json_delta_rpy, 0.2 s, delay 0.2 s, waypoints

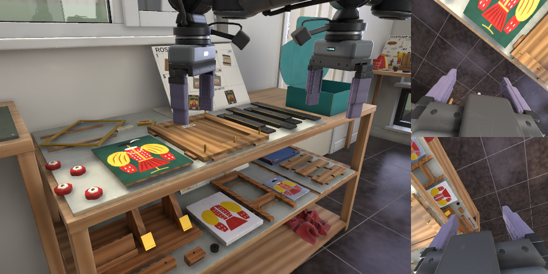R 132 91 188, 0 0 -100, -97 25 0, 94. L 288 318 182, 0 0 -100, 44 -90 0, 94. Base. Camera -129 615 326, 74 -57 -36, -62 -79 -1

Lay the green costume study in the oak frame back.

{"right": {"position": {"x": -83.2, "y": 17.7, "z": -34.4}, "rotation": {"roll": 0.3, "pitch": 0.3, "yaw": -34.3}}, "left": {"position": {"x": -15.7, "y": -50.8, "z": -29.4}, "rotation": {"roll": -0.4, "pitch": -0.5, "yaw": 8.2}}}
